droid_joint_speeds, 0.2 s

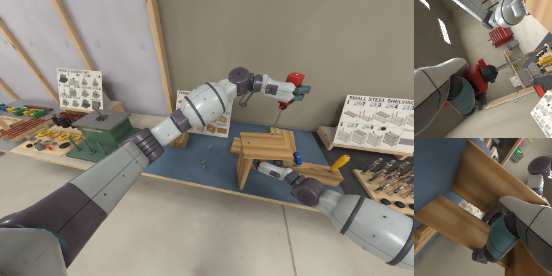R joints 62 59 -68 109 -114 -14 82, 744 -151 923, 98 18 1, -18 98 -1, 73, tips 21 9 153, 30 103 155, 6 103 155. L joints 88 16 -52 81 -49 49 36, 790 -232 1232, 50 -86 -4, 86 50 -12, 0, tips 13 -56 141, 27 -38 131, 8 -43 97. Torso joints 473. Base. Head 13 41. Camera 203 18 1442, 74 17 -66, 22 -98 0

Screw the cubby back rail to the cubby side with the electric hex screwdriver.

[0.00, 0.00, 0.00, 0.00, 0.00, 0.00, 0.00, 0.51, 0.000, 0.000, 0.000, 0.000, 0.000, 0.000, 0.000, 0.000, 0.000, -0.02, 0.00, 0.00, 0.00, 0.00, 0.01, -0.02, 1.00, 0.000, 0.000, 0.000, 0.000, 0.000, 0.000, 0.000, 0.000, 0.000, 0.000, 0.000, 0.000, 0.00, 0.00, 0.00]
